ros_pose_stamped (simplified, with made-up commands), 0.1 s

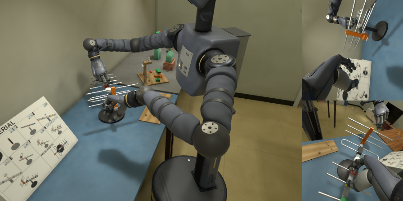R 479 -276 202, -21 -20 -96, -10 98 -18, 26, tips 15 25 125, 24 68 126, 6 64 123, -10 40 64, -22 39 59. L 495 121 236, 63 6 -78, -30 94 -17, 28, tips 15 -25 124, 24 -68 126, 6 -68 125, -10 -40 66, -21 -39 59. Camera 493 863 792, -20 -81 -55, -97 24 0
right_pose: {position: {x: 0.4787, y: -0.2755, z: 0.2018}, orientation: {x: 0.040, y: -0.989, z: 0.094, w: 0.111}}
right_gripper: {position: 0.0258}
right_thumb: {thumb_x: 0.0149, thumb_y: 0.0253, thumb_z: 0.1246}
right_index: {index_x: 0.0240, index_y: 0.0679, index_z: 0.1256}
right_middle: {middle_x: 0.0064, middle_y: 0.0643, middle_z: 0.1232}
right_ring: {ring_x: -0.0097, ring_y: 0.0401, ring_z: 0.0643}
right_little: {little_x: -0.0217, little_y: 0.0393, little_z: 0.0588}
left_pose: {position: {x: 0.4945, y: 0.1213, z: 0.2364}, orientation: {x: -0.172, y: 0.926, z: -0.031, w: 0.333}}
left_gripper: {position: 0.0276}
left_thumb: {thumb_x: 0.0147, thumb_y: -0.0255, thumb_z: 0.1244}
left_index: {index_x: 0.0239, index_y: -0.0682, index_z: 0.1258}
left_middle: {middle_x: 0.0061, middle_y: -0.0681, middle_z: 0.1253}
left_ring: {ring_x: -0.0100, ring_y: -0.0400, ring_z: 0.0660}
left_little: {little_x: -0.0213, little_y: -0.0389, little_z: 0.0593}

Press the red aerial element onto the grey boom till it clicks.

right_pose: {position: {x: 0.4788, y: -0.2767, z: 0.1864}, orientation: {x: 0.040, y: -0.987, z: 0.099, w: 0.117}}
right_gripper: {position: 0.0277}
right_thumb: {thumb_x: 0.0150, thumb_y: 0.0252, thumb_z: 0.1247}
right_index: {index_x: 0.0239, index_y: 0.0684, index_z: 0.1256}
right_middle: {middle_x: 0.0062, middle_y: 0.0684, middle_z: 0.1253}
right_ring: {ring_x: -0.0097, ring_y: 0.0402, ring_z: 0.0657}
right_little: {little_x: -0.0211, little_y: 0.0393, little_z: 0.0593}
left_pose: {position: {x: 0.4951, y: 0.1209, z: 0.2360}, orientation: {x: -0.172, y: 0.926, z: -0.030, w: 0.333}}
left_thumb: {thumb_x: 0.0147, thumb_y: -0.0256, thumb_z: 0.1244}
left_index: {index_x: 0.0240, index_y: -0.0690, index_z: 0.1255}
left_ring: {ring_x: -0.0100, ring_y: -0.0400, ring_z: 0.0661}
left_little: {little_x: -0.0210, little_y: -0.0389, little_z: 0.0589}
